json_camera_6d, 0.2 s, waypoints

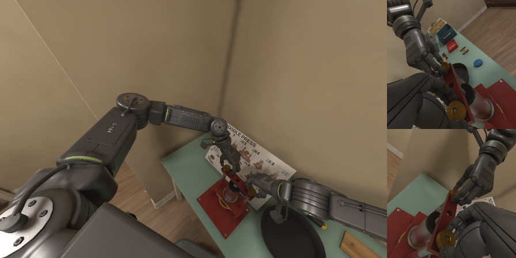R 225 236 491, -1 71 70, -44 -63 64, 20, tips 11 23 104, 17 57 105, 2 54 104, -9 36 47, -18 35 43. L 147 168 561, 0 72 69, -71 -49 51, 33, tips 16 -17 105, 20 -62 106, 5 -62 105, -8 -34 51, -19 -34 46. Base. Camera 798, 0 -71 -70
{"right": {"position": [0.225, 0.236, 0.491], "rotation": [-0.898, 0.303, -0.319, -0.440, -0.632, 0.638], "gripper": 0.020, "thumb": [0.011, 0.023, 0.104], "index": [0.017, 0.057, 0.105], "middle": [0.002, 0.054, 0.104], "ring": [-0.009, 0.036, 0.047], "little": [-0.018, 0.035, 0.043]}, "left": {"position": [0.147, 0.168, 0.561], "rotation": [-0.704, 0.494, -0.511, -0.710, -0.488, 0.507], "gripper": 0.033, "thumb": [0.016, -0.017, 0.105], "index": [0.020, -0.062, 0.106], "middle": [0.005, -0.062, 0.105], "ring": [-0.008, -0.034, 0.051], "little": [-0.019, -0.034, 0.046]}, "base": [0.000, 0.000, 0.000]}

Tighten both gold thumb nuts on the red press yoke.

{"right": {"position": [0.224, 0.237, 0.489], "rotation": [-0.902, 0.297, -0.314, -0.432, -0.635, 0.641], "gripper": 0.019, "thumb": [0.007, 0.023, 0.104], "index": [0.017, 0.057, 0.105], "middle": [0.002, 0.057, 0.105], "ring": [-0.009, 0.036, 0.047], "little": [-0.018, 0.035, 0.043]}, "left": {"position": [0.147, 0.168, 0.560], "rotation": [-0.704, 0.495, -0.510, -0.710, -0.488, 0.507], "gripper": 0.033, "thumb": [0.014, -0.017, 0.105], "index": [0.020, -0.062, 0.106], "middle": [0.006, -0.062, 0.105], "ring": [-0.008, -0.034, 0.053], "little": [-0.018, -0.033, 0.048]}, "base": [0.000, 0.000, 0.000]}
